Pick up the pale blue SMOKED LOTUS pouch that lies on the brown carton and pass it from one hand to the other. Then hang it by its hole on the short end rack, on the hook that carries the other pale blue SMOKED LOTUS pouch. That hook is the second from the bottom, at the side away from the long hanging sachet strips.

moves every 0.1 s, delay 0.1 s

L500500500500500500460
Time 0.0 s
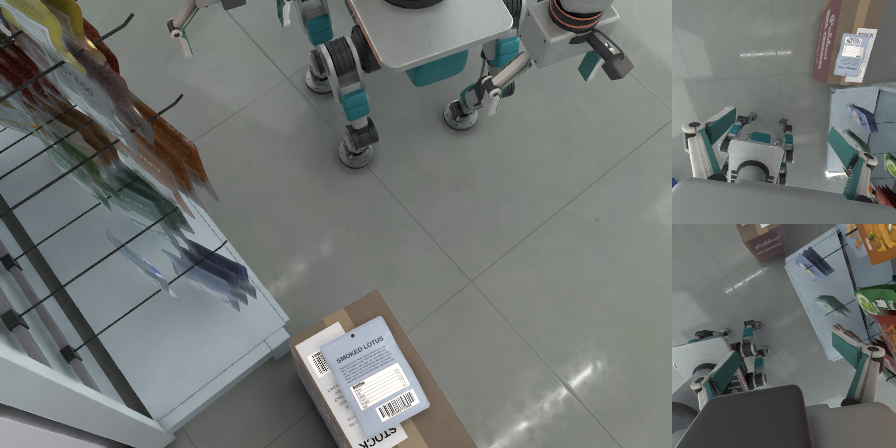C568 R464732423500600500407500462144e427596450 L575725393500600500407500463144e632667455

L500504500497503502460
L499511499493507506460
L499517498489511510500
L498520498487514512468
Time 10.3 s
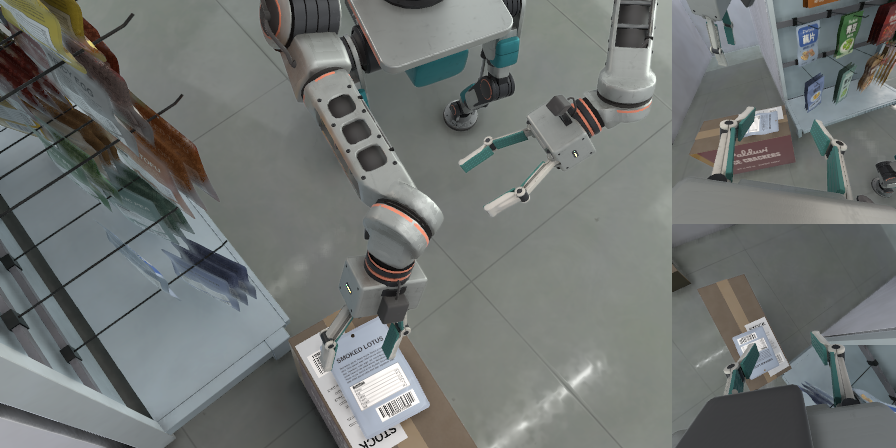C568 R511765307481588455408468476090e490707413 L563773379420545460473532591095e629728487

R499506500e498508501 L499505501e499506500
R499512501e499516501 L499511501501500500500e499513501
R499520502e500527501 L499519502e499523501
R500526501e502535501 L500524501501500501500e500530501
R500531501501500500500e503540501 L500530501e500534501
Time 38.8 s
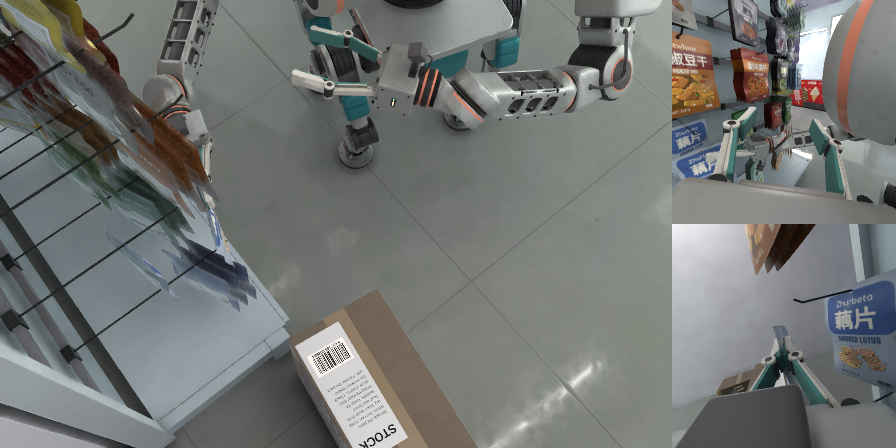C568 R445787378536482408407505463002e446778516 L492744422404495526525519595090e623783441

hold
hold
hold
hold
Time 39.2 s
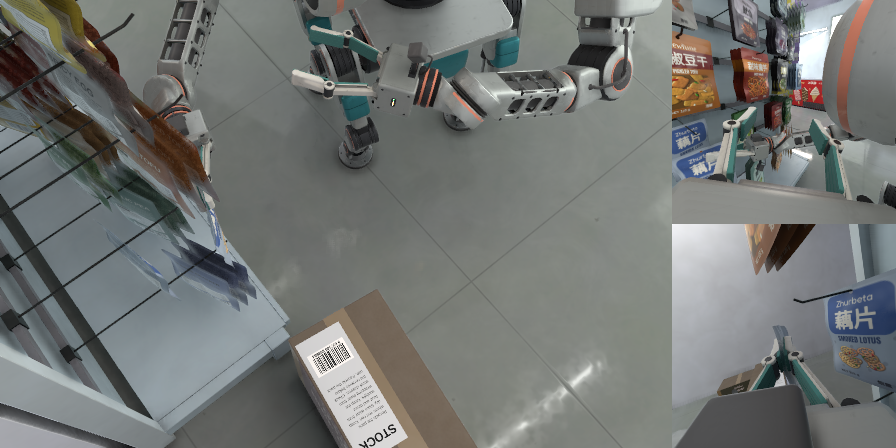C568 R445787378536482408407505463002e446778516 L492744422404495526525519595090e623783441

hold
hold
hold
hold
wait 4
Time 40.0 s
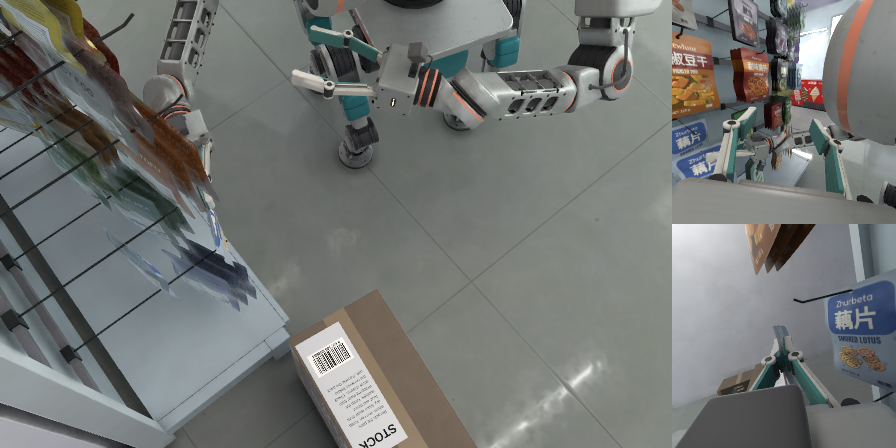C568 R445787378536482408407505463002e446778516 L492744422404495526525519595090e623783441

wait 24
R494487498
R489476496
R486470495
R488474495
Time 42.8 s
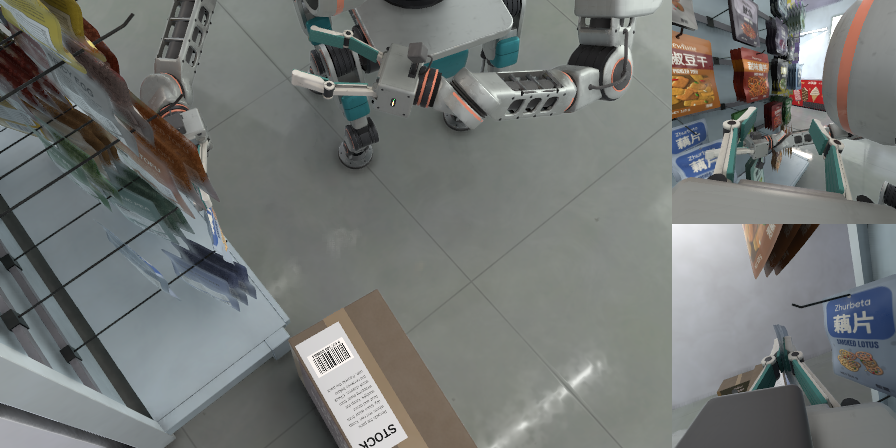C568 R444785378536481408407505463002e444777516 L492745422404495526525519595090e623783441

R492482496
R495487497
R497492499
hold
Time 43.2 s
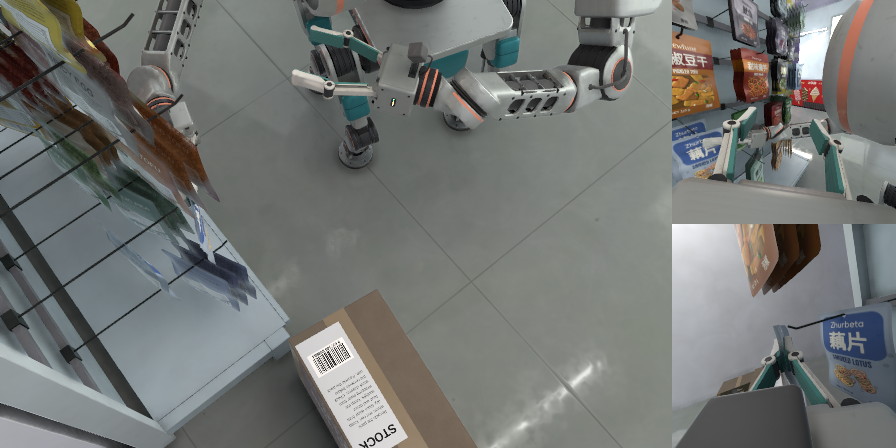C568 R440777376536482409407505463002e440773515 L492744422404494526525519595090e623783441

R499499500
hold
hold
hold
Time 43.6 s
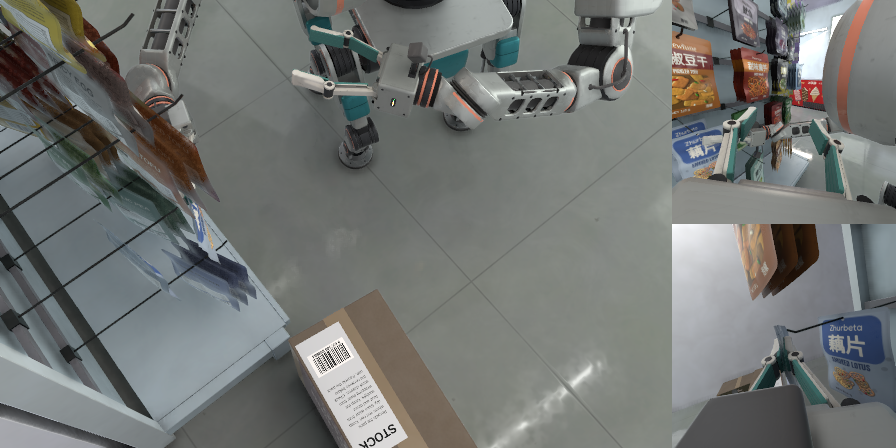C568 R440775376536482408407505463002e440773515 L492745422404495526525519595090e623783441

hold
R497500499
R495500498
R493499497
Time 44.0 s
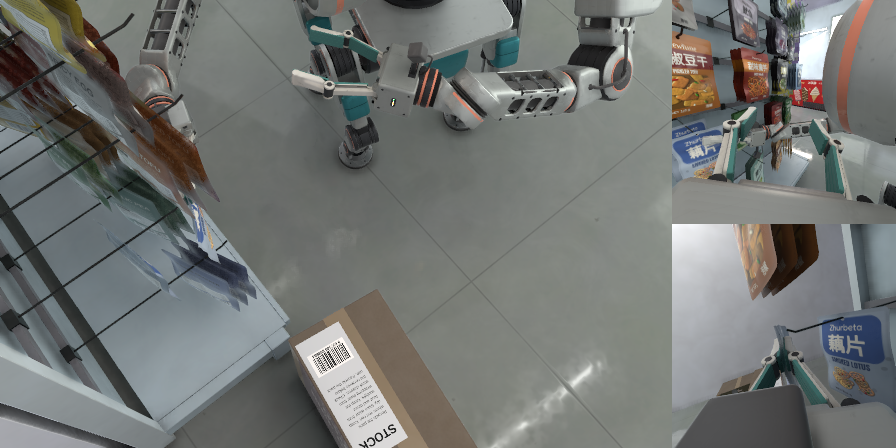C568 R439776376536482408407505463002e440773515 L492744422404495526525519595090e623783441

R493500497
R493500497
R492501496
R492502495
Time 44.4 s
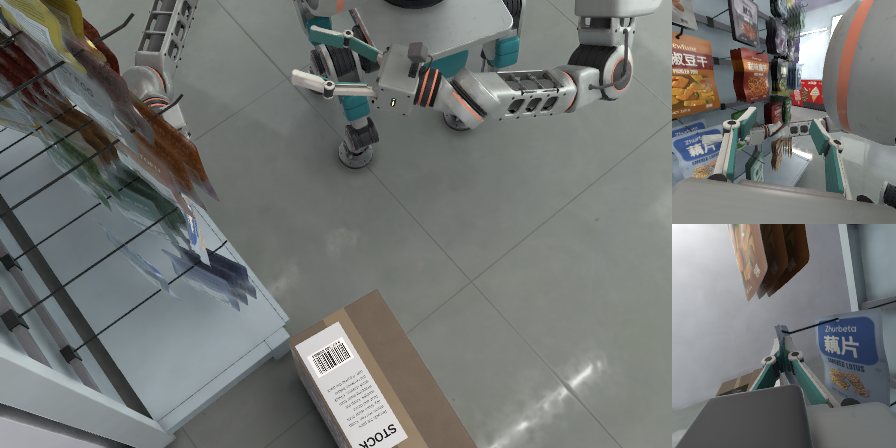C568 R437776375536482408407505463002e438773514 L492744422404495526525519595090e623783441

R492503494
R493504493
R493504493
hold
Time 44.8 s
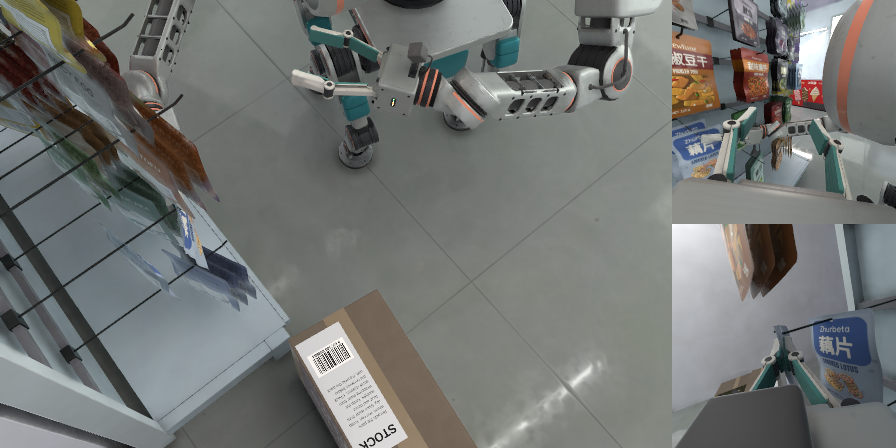C568 R434776373536481409407505463002e437773512 L492744422404495526525519595090e623783441

R497501498
hold
hold
hold
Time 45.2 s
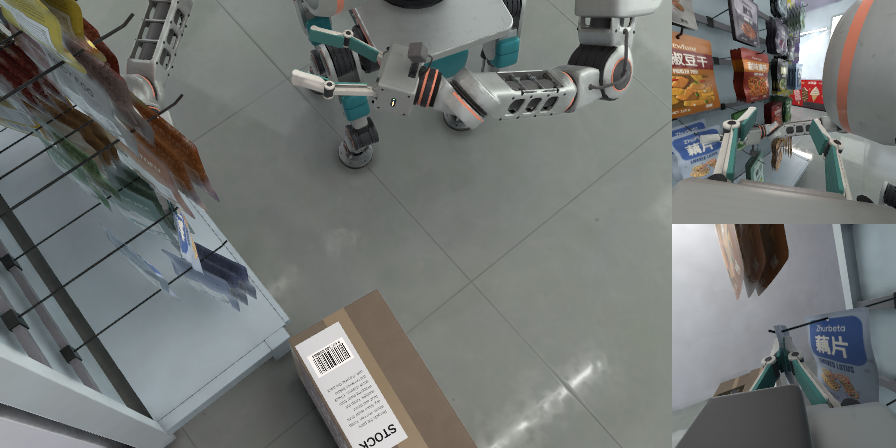C568 R433777372536481409407505463002e436774510 L492744422404495526525519595090e623783441

hold
hold
R495500496500502501500
R490500492499504502500
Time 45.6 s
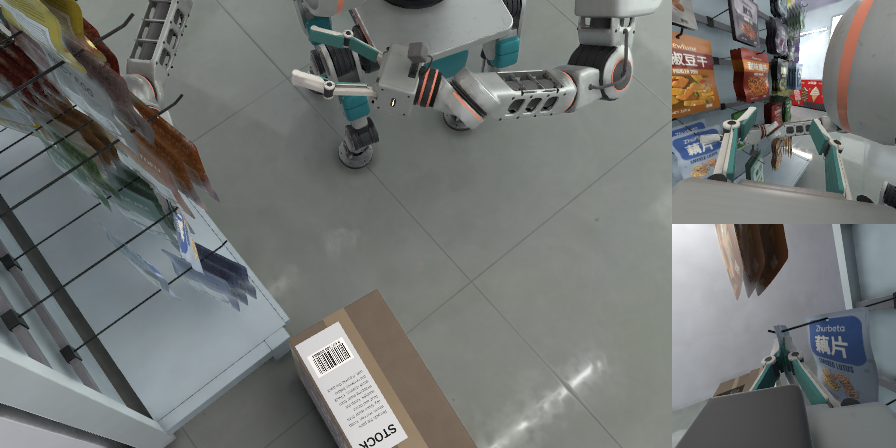C568 R433777372536481408407505463002e436774510 L492745422404495526525519595090e623783441

R487500489499505502500
R488500490499504502500
R492500494500503501500
hold
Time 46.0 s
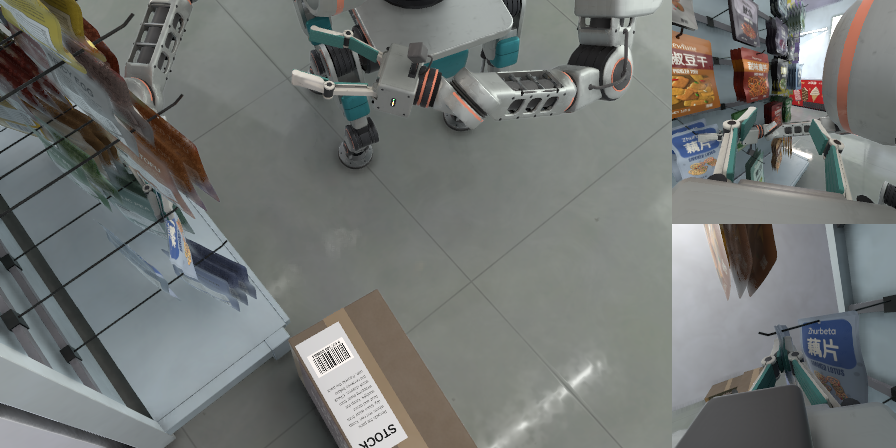C568 R430777369532481407406503467002e435776508 L492745422404495526525519595090e623783441

hold
hold
hold
R500500500500500500504
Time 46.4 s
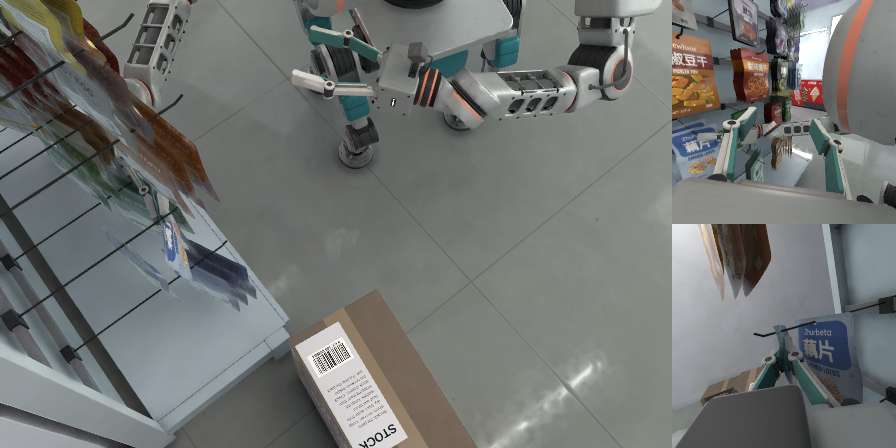C568 R429777368531482407405502468002e435776508 L492744422404495526525519595090e623783441

hold
R500500500500500500511
hold
hold
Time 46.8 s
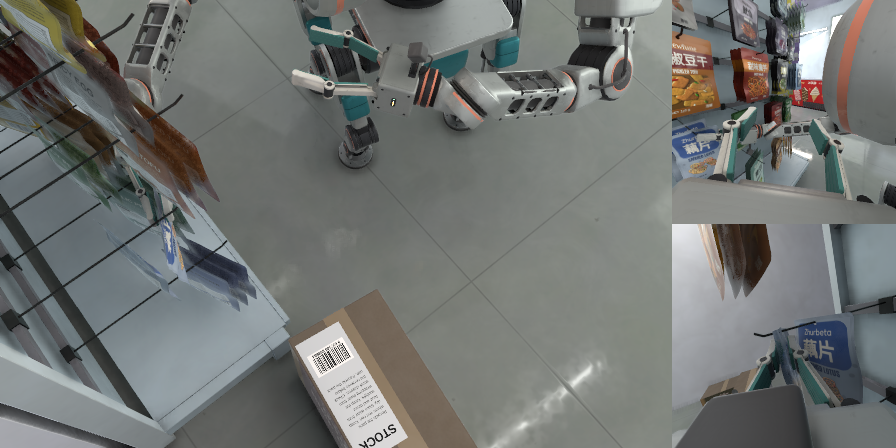C568 R429777368531482407405502468017e435776508 L492744422404495526525519595090e623783441

hold
R500500500500500500511
hold
hold
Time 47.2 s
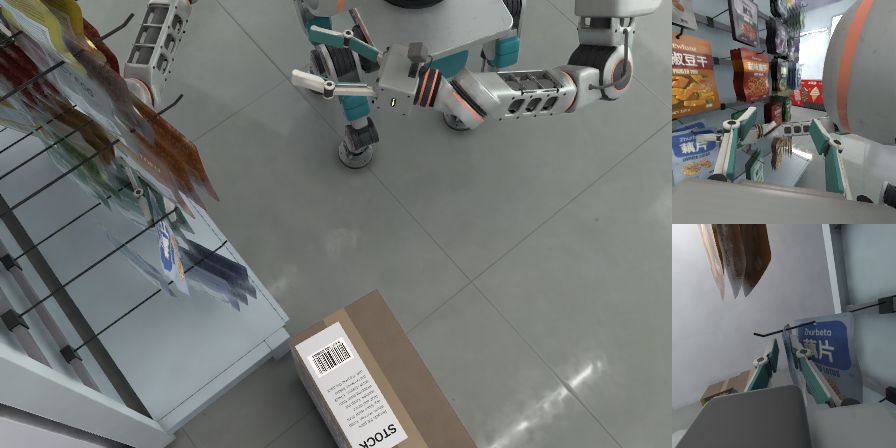C568 R429777368531482407405502468029e435776508 L492744422404495526525519595090e623783441

hold
R500500500500500500514
R500500501
R499501504
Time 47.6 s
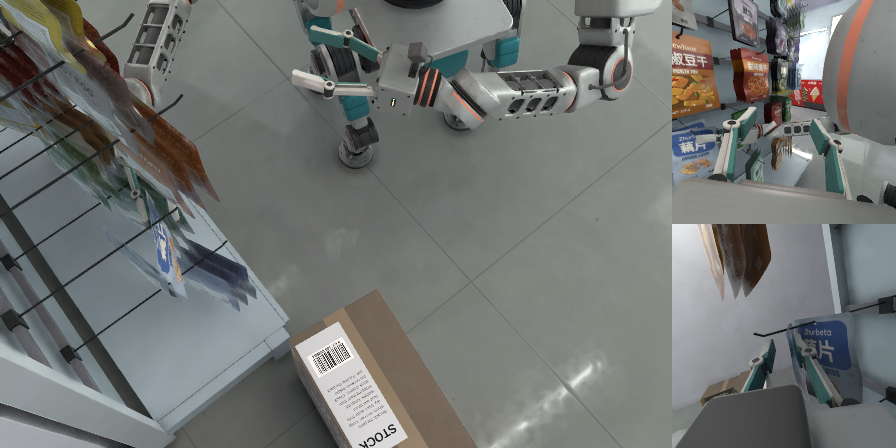C568 R429777368531482407405502468041e435776508 L492744422404495526525519595090e623783441

R497502508
R495503514
R493504520
R491505527e512496515
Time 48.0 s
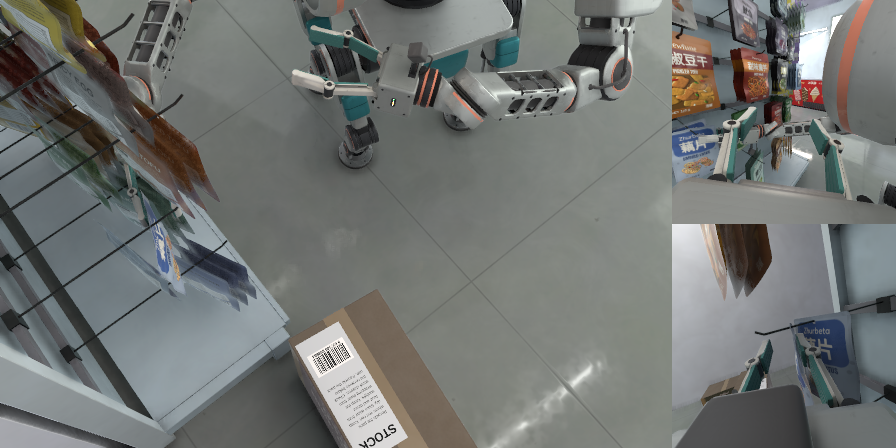C568 R428778370531482407405502468042e436775510 L492744422404495526525519595090e623783441

R489507534
R488508541
R486509547
R486509547e513483523
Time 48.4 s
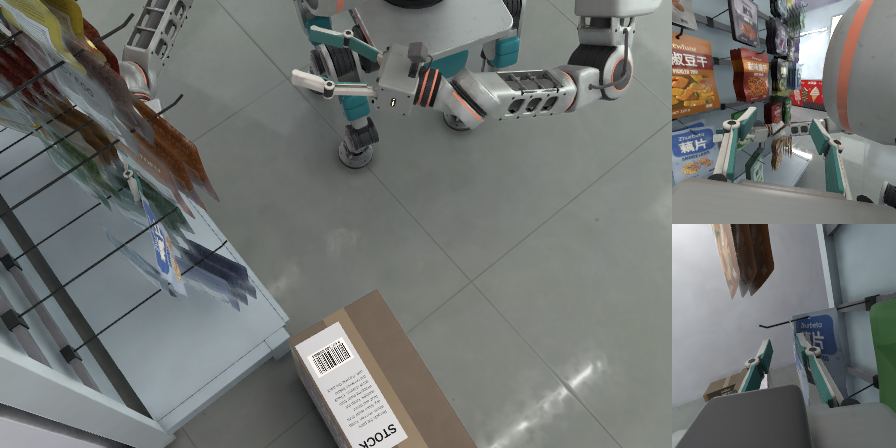C568 R424780381531482407405502468042e441773516 L492744422404495526525519595090e623783441

R486509543e506481518
R490506532e502483513
R494504518e500491506
Re500497502
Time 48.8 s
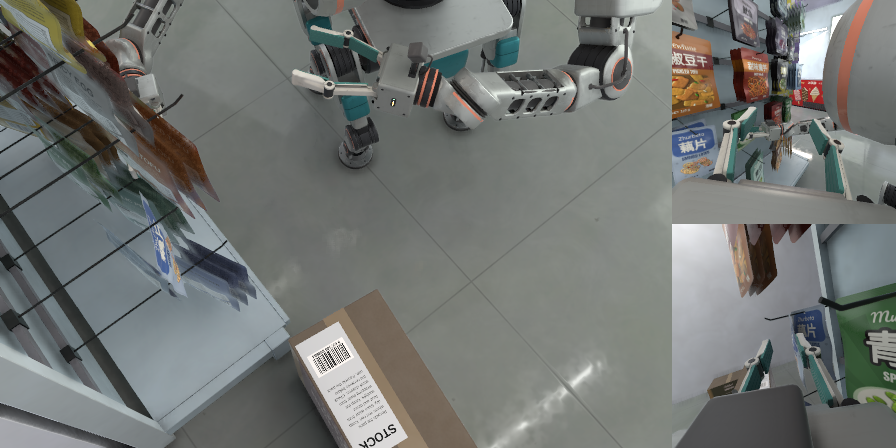C568 R419783396531482406405502469042e444767523 L492745422404495526525519595090e623783441

hold
hold
hold
R500500500
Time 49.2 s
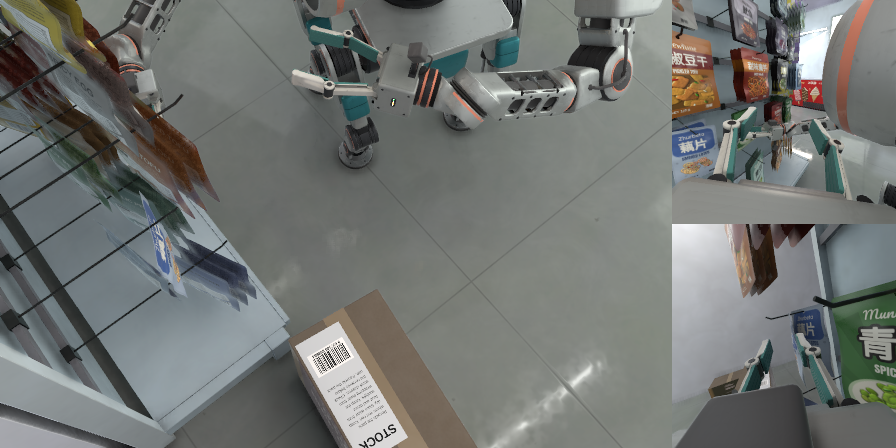C568 R419783397531482407405502468042e444766524 L492745422404495526525519595090e623783441

hold
hold
hold
hold
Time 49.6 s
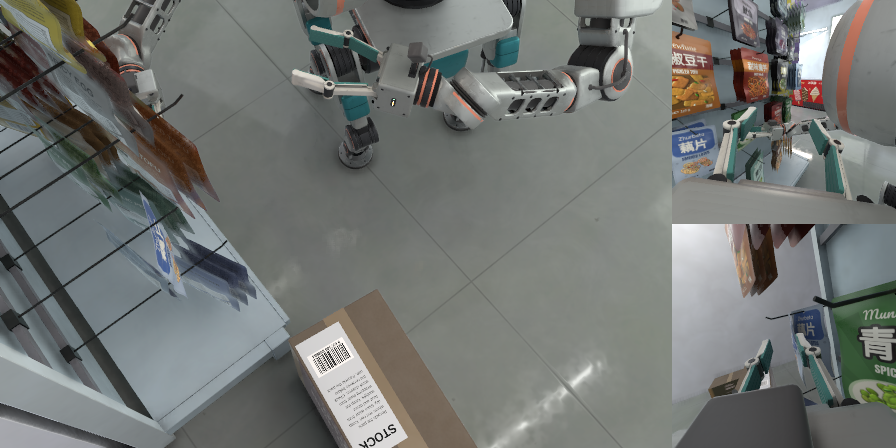C568 R419783397531482407405502468042e444766524 L492744422404495526525519595090e623783441

hold
hold
hold
hold
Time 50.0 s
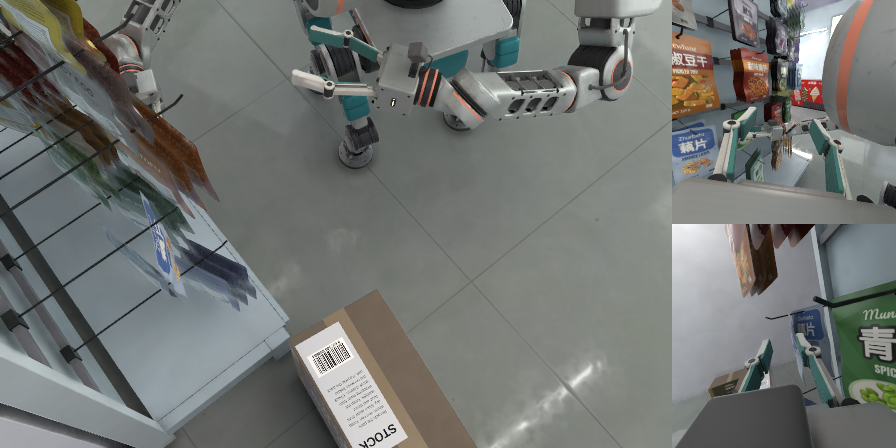C568 R419783397531482407405502468042e444766524 L492744422404495526525519595090e623783441

done
